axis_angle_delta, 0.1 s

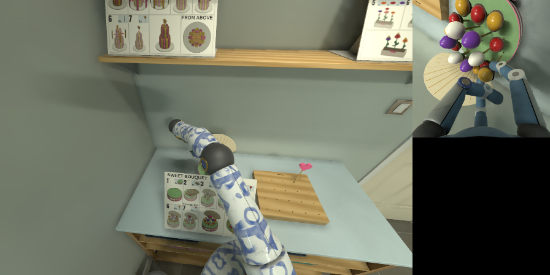R 626 254 1012, 27 -44 -86, 21 89 -40, 36, tips 0 28 103, 24 12 151, -20 10 150. Base. Camera 25 162 1628, 76 10 -64, 12 -99 0

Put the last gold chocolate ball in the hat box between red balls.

position: 0.0 -0.1 -0.2; gripper: 2.1; thumb: 0.0 0.0 0.0; index: -0.7 -0.2 -0.2; middle: 0.6 -0.1 -0.2
